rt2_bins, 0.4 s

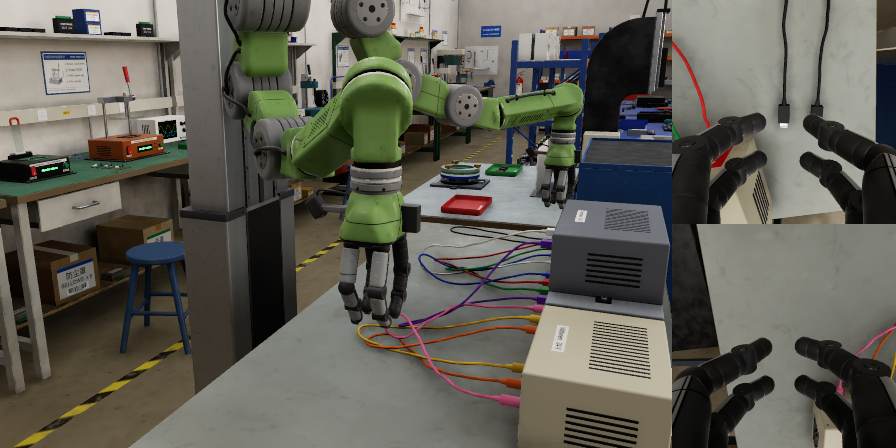R 360 -439 192, 0 -1 -100, -1 100 -1, 18, tips 19 -17 146, 18 17 147, -18 17 147, -18 -17 147. L 475 571 126, -1 -1 -100, 20 98 -1, 30, tips 18 23 147, 18 -23 146, -18 -22 147, -18 22 147. Base. Camera 617 -1108 487, -41 88 -25, 91 42 -2

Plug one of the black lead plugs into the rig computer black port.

0 128 128 128 128 128 128 218 128 128 128 128 128 128 128 128 128 128 128 128 128 128 100 127 128 126 195 128 128 128 128 128 128 128 128 128 128 128 128 128 128 128
